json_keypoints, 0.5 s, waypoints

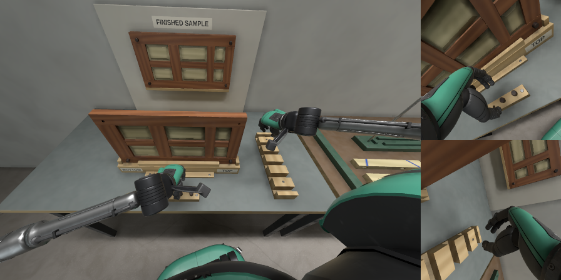R 452 -403 933, 21 -44 -87, 96 28 9, 24, tips 15 27 125, 24 66 126, 6 66 126, -10 40 66, -21 39 59. L 361 -5 854, 1 0 -100, -95 30 0, 51, tips 15 -13 124, 23 -80 125, 6 -80 125, -10 -40 66, -22 -39 60. Base. Head -18 41. Camera 122 -26 1324, 65 -23 -72, -31 -95 3
{"right": {"points": [426.4, -349.5, 1038.0, 430.4, -408.9, 931.4, 472.6, -396.5, 935.2], "thumb": [14.9, 27.1, 125.0], "index": [23.6, 66.3, 125.6], "middle": [6.1, 66.3, 125.7], "ring": [-9.7, 39.9, 65.8], "little": [-20.9, 39.4, 59.5]}, "left": {"points": [359.9, -5.3, 973.8, 326.5, 5.9, 853.6, 394.7, -15.6, 854.0], "thumb": [14.5, -13.4, 124.0], "index": [23.4, -79.7, 125.1], "middle": [6.5, -80.1, 125.5], "ring": [-10.0, -40.0, 66.1], "little": [-21.6, -38.7, 59.6]}, "base": [0.0, 0.0, 0.000], "head": [-0.314, 0.716]}

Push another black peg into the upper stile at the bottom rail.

{"right": {"points": [437.7, -416.1, 1084.2, 435.4, -439.3, 964.4, 479.2, -438.1, 971.6], "thumb": [14.9, 27.2, 125.0], "index": [23.6, 66.4, 125.7], "middle": [6.0, 66.4, 125.7], "ring": [-9.8, 39.9, 65.6], "little": [-21.4, 39.5, 58.9]}, "left": {"points": [360.3, -5.3, 971.0, 326.9, 5.8, 850.8, 395.3, -15.6, 851.3], "thumb": [14.7, -13.2, 124.0], "index": [23.4, -79.8, 125.1], "ring": [-10.0, -40.0, 65.9], "little": [-21.4, -38.6, 59.6]}}
